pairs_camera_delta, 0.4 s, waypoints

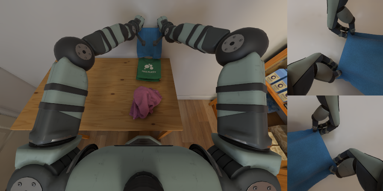R 103 -420 601, 7 -26 96, -33 -92 -23, 2, tips 13 34 103, 17 49 106, 4 49 106, -11 43 102. L -21 -428 606, -2 -27 96, -46 86 23, 0, tips 14 -34 103, 16 -48 106, 3 -46 105, -10 -40 102. Base. Head 0 60. Camera 563, 0 -49 -87

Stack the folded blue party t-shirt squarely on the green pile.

R: position x=-4 y=+159 z=+6 rotation rx=-9.5 ry=-0.2 rz=-0.2 grip=-2 thumb thumb_x=+2 thumb_y=+15 thumb_z=-7 index index_x=+0 index_y=-15 index_z=-6 middle middle_x=+0 middle_y=-6 middle_z=-3 ring ring_x=+0 ring_y=-1 ring_z=+0 | L: position x=-2 y=+158 z=+7 rotation rx=-9.6 ry=-0.1 rz=+0.3 grip=-1 thumb thumb_x=+1 thumb_y=-15 thumb_z=-6 index index_x=+0 index_y=+13 index_z=-5 middle middle_x=+1 middle_y=+5 middle_z=-2 ring ring_x=+0 ring_y=-1 ring_z=+0 | base forward=+0 left=+0 turn_left=+0.0
